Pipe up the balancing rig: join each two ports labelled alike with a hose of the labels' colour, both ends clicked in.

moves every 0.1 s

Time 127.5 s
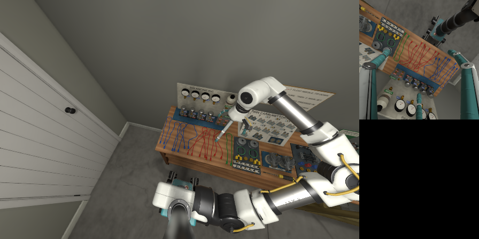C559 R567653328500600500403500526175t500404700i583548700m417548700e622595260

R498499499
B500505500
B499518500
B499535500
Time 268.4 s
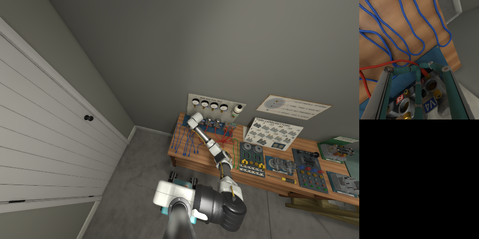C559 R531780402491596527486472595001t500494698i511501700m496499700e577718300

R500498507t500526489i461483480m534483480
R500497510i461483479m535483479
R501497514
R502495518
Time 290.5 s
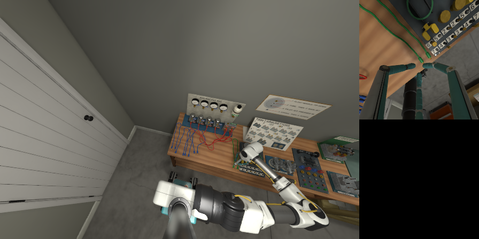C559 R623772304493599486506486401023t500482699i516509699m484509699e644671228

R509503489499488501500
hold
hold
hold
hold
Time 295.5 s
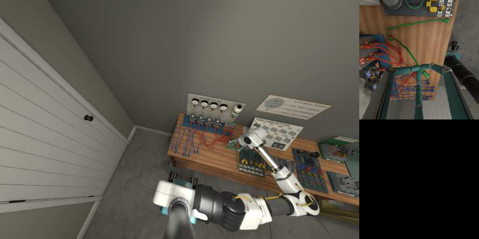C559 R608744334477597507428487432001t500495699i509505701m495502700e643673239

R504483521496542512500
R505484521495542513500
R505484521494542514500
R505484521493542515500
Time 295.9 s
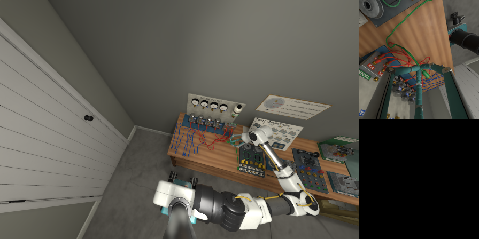C559 R610739341468594514408472472001t500495699i509505701m495502700e643673239

R505484521492541515500
R505484521491540516500
R505484521490540517500
R505484521489539518500
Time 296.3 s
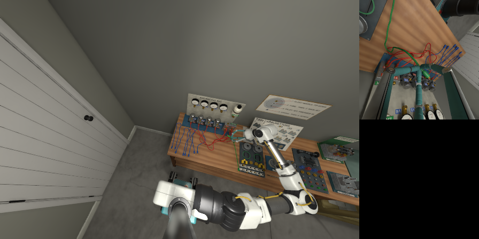C559 R611735349459589521412455516001t500495699i509505701m495502700e643674241

R506485522488539519500
R508487525487538519500
R509490527486537520500e498503515
R510492530486536520500e497505519
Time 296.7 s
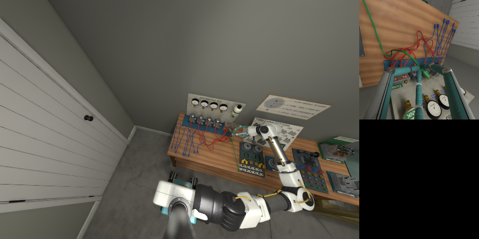C559 R613730357451583528438444556001t500495699i509505701m495502700e643675244

R512494532485535521500
R513496534485534521500
R513500534485531520500
R512504533487527518500
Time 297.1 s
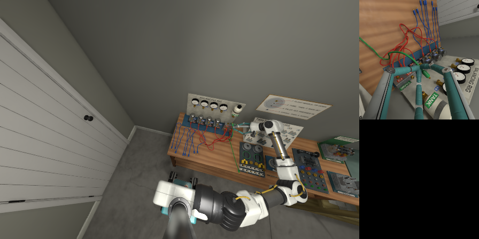C559 R617729367444576533472445579001t500495699i509505701m495502700e641677252

R510508531489521515500
R508512528491517512500
R506514524493512508500
R504513519496508505500
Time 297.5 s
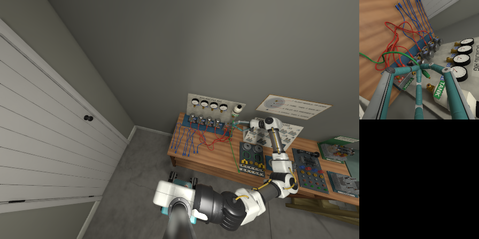C559 R620732377440571537497452588001t500495699i509505701m495502700e637681261

R503511514498505503500
R501508509
hold
R499501501499501500500
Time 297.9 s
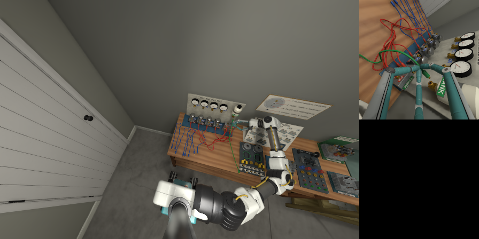C559 R621736381440570538502454589001t500495699i509505701m495502700e635682265

hold
hold
hold
hold
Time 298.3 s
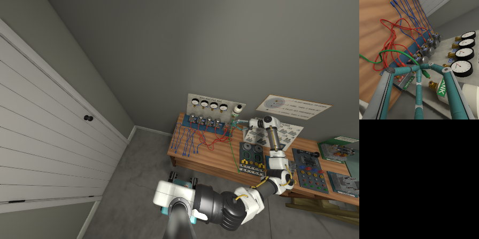C559 R621736381440571538503455589001t500495699i509505701m495502700e635682265

hold
hold
R498497499
hold
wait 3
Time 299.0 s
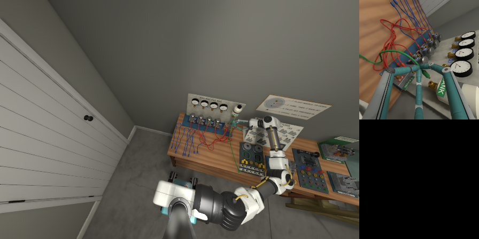C559 R621736381440571538503455589001t500495699i509505701m495502700e635682265

R501499501
R503500503
R505500507
R506500509
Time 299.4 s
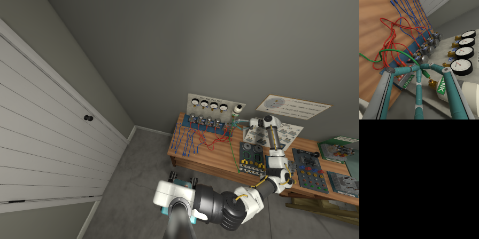C559 R623736382440571538503455589001t500495699i509505701m495502700e635682267

R504501509
R502501506
R499501504
R498501503
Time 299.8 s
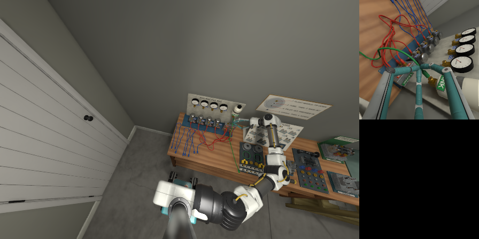C559 R624737384440571538503455589001t500495699i509505701m495502700e633682270

R497501503
R498502503
R498502503
R498502503
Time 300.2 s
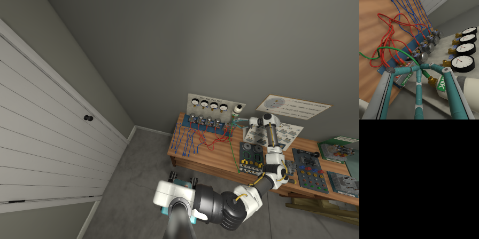C559 R624738386440571538503455589001t500495699i509505701m495502700e632683272

R498500503
R498498503
R499496503
R499494503
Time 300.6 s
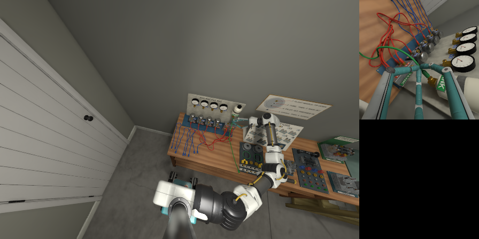C559 R624738387440571537503455589001t500495699i509504701m495502700e632683274

R500492503
R500491503
R500491503501500500500
R500492503
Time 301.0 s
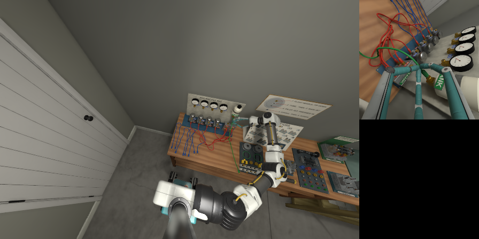C559 R624736388440571537503455589001t500494699i510503701m495501700e632682275

hold
hold
hold
hold
R499497504t500527487i462481479m535482479
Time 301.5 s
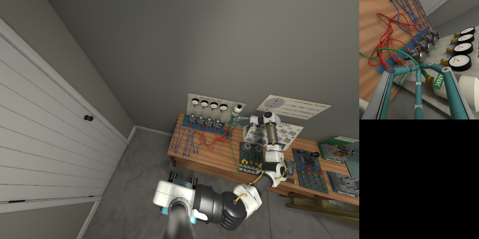C559 R624736388440571537502455589001t500494699i510503701m495501700e631682275

R499496506t500528487i462480479
R500496510
R500495513
R500495515
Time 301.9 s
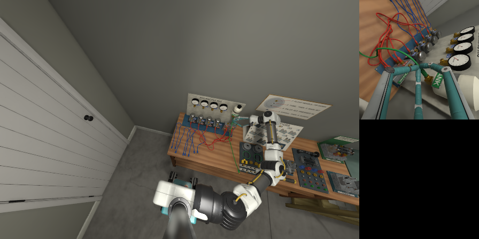C559 R624736390440571537502455589001t500493699i510501701m496499699e630682278

R501495517
R501495516i461483479
R501495514
R501494512
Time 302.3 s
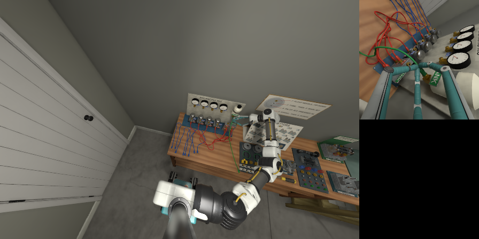C559 R625735393439571536502456590005t500491700i510497700m496495698e628681283

hold
hold
hold
hold
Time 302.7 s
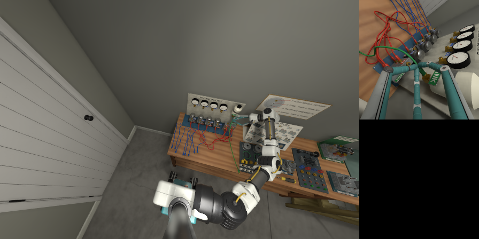C559 R625735393439571536502456590006t500489700i510496700m496494698e628680285

R500496505
R499497500
R498498495
R497499493i462487480m533487482e509501484
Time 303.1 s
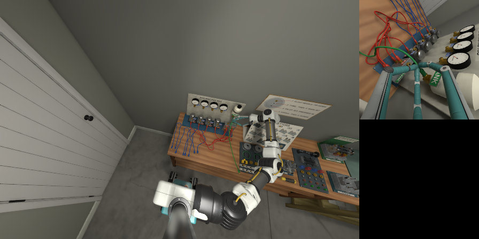C559 R625736391440571537502456590004t500491700i510497700m496495698e629681282

R498499493t500523491i471492486m523493488
R498499495t500505497i490502495m504504497
R498499497t500492500i503509499m491511500
Rt500489501i505510500m488511501
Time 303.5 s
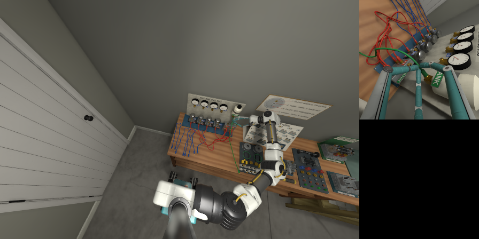C559 R624736390440571537503455589005t500492698i512501699m494501698e631681277

R498498499500500500500t500488502i505510500m488510502
Ri503503500m494504501
R498498498t500499500i501500500m499500500
Rt500502500i499499500m502499500
hold
R498498498
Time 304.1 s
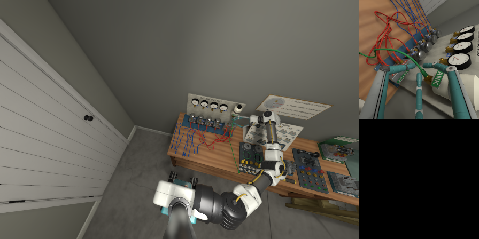C559 R624736389440570537503455589023t500482700i515509699m485509699e631681277

R500496496
R501492493
R502486487
R501480480
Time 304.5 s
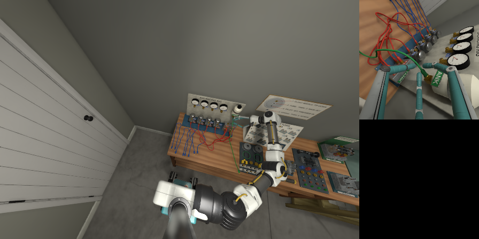C559 R625735388440571537503455589022t500482700i515509699m485509699e632681275

R500475470498501500500
R498472461496503500500
R497474454492507501500
R496477451487512502500
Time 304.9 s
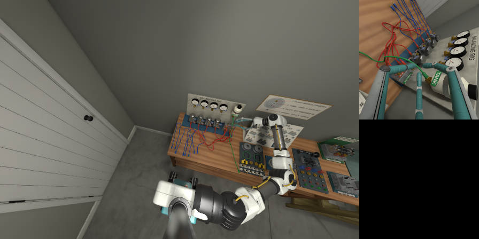C559 R625727378441572537505458591022t500482700i515509699m485509699e637678263

R496485450481517502500
R497491453477522502500
R499498455474525502500
R501502457473528502500
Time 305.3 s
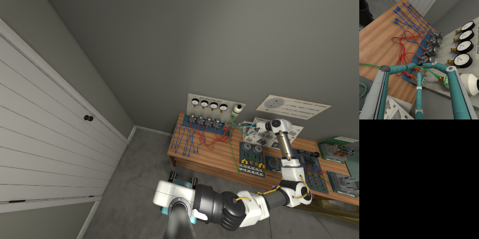C559 R625724363447578532526479594022t500482700i515509699m485509699e642673249

R502504458472530501500
R502505458472532500500
R502505459473533499500
R502505458474534499500
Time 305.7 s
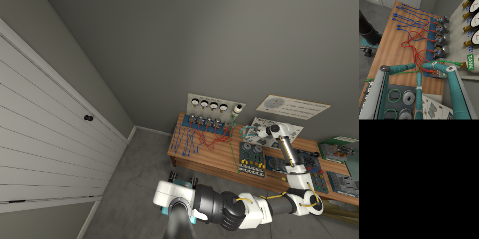C559 R627726349456587524557506582022t500482700i515509699m485509699e644668241

R503505459475535498500
R502505458476535497500
R502505459477535496500
R502505459478536494500
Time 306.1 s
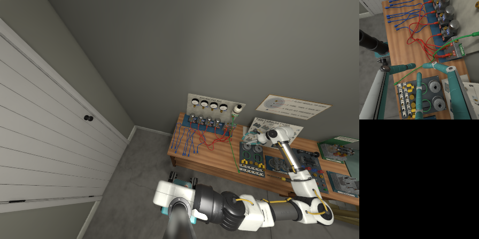C559 R628729337465592516580521556022t500482700i515509699m485509699e645663233

R502506459479536494500
R502508459480537493500
R502514459482537492500
R502522460483537491500
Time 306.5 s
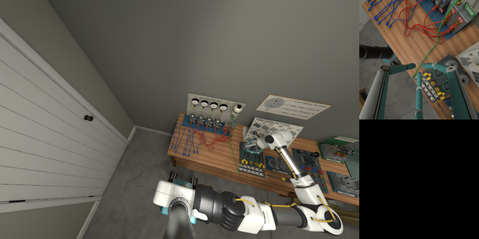C559 R631732322477597505597523509022t500482700i515509699m485509699e645659226

R502532460484536490500
R502541461486536490500
R502550462487535489500
R501557462488535488500
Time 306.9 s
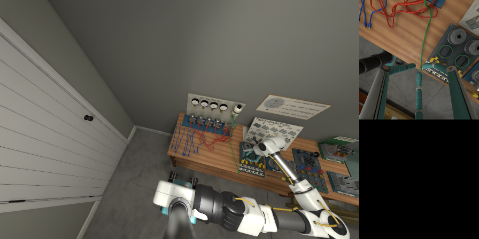C559 R632742311486599497595512473022t500482700i515509699m485509699e645657222

R501560463489534488500
R501559464491533488500
R501552469493529488500
R500544473494524489500
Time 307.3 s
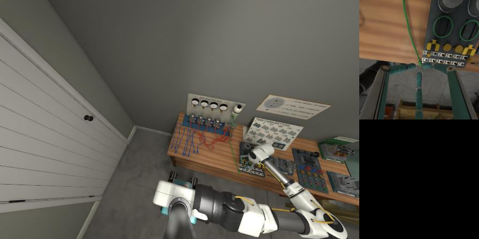C559 R634763298497599487577494436022t500482700i515509699m485509699e644660221

R500532480496518492500
R499523486497513494500
R500512492
hold
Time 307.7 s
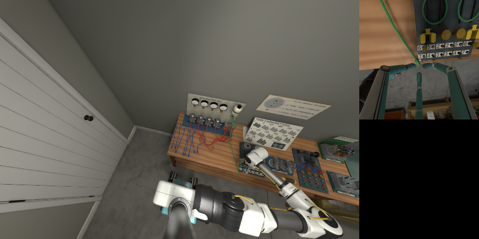C559 R635772292502599483564486424022t500482700i515509699m485509699e644663221

hold
hold
hold
R497501503501499500500
R495503508502498500500
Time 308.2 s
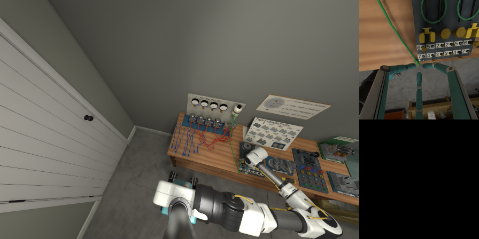C559 R635773293503599483564486424022t500482700i515509699m485509699e644663222

R491508517504497501500
R488512524505495501500e500513513
R487516530506494501500
R487518531506494501500
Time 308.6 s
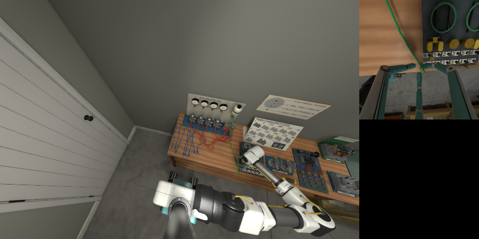C559 R632777300502599489567490427022t500482700i515509699m485509699e644667225

R488522525505495501500
R491525518504496500500
R494527509503498500500
R497525504
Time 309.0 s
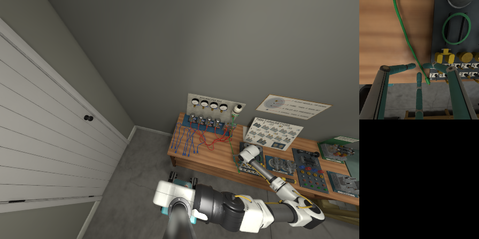C559 R629785306502600493570493429022t500482700i515509699m485509699e643673230

R498519501
R498513500t500503500i498499500m502498500
Rt500505500i497497500m504497500
Rt500505500i497497500m504497500
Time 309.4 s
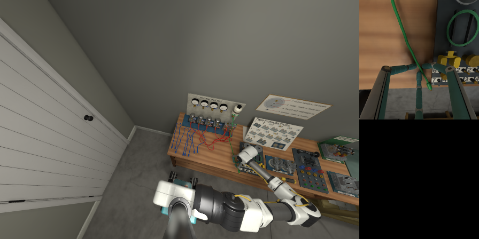C559 R629790307502600493570494429015t500486700i513507699m488507699e643676231

Rt500505500i496498500m504498500
R499499499t500505500i496498500m504498500
Rt500505500i496498500m504498500
Rt500505500i496498500m505497500
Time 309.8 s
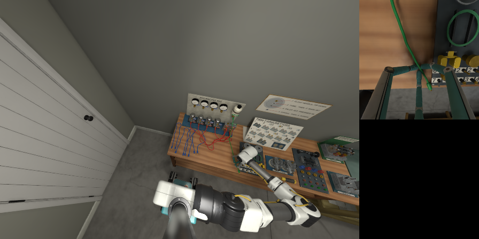C559 R629790307502600493570494429009t500491700i510506700m490506700e643676231

Rt500506500i495497500m506497500
Rt500507499i494497499m507497499
Rt500508499i493496499m508496499
Rt500504499i498498499
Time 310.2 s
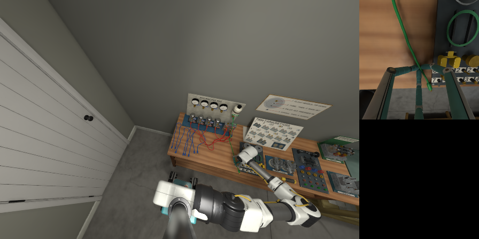C559 R629790307502600493570494429005t500494701i510507701m493504702e643676231

Rt500504498i496496498m505498498
Rt500509497i490493496m510495496
Rt500513495i484490494m515492493
R498499500t500516494i481488492m518490491
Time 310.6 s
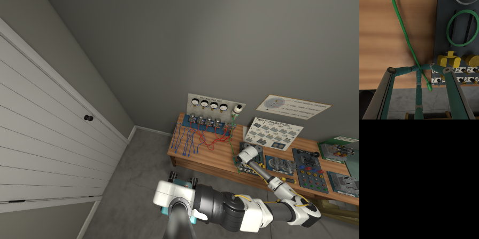C559 R629790307502600493570494429003t500495700i509507701m494503701e643676231

R495499501
R492498504m518491492
R485497508
R479496512500499500500
